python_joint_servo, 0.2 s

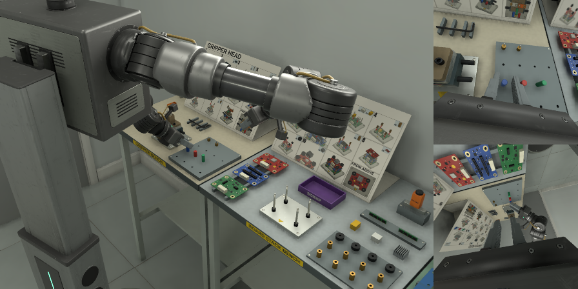R joints 53 80 -70 124 -42 12 55, 399 -310 1107, 19 68 -71, -97 26 -1, 21. L joints 62 8 -125 101 -6 -69 -65, 452 -27 909, 65 -29 -71, -41 -91 0, 27. Torso joints 926. Base. Camera -597 -878 1774, 69 47 -54, 56 -83 -1
right.servo_j([0.926, 1.403, -1.225, 2.159, -0.737, 0.210, 0.963])
right.gripper.move(0.021)
left.servo_j([1.089, 0.135, -2.176, 1.763, -0.099, -1.213, -1.143])
left.gripper.move(0.027)
torso.move(0.926)
base.move(0.000, 0.000, 0.000)

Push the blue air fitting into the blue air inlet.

left.servo_j([1.086, 0.111, -2.227, 1.719, -0.051, -1.189, -1.138])
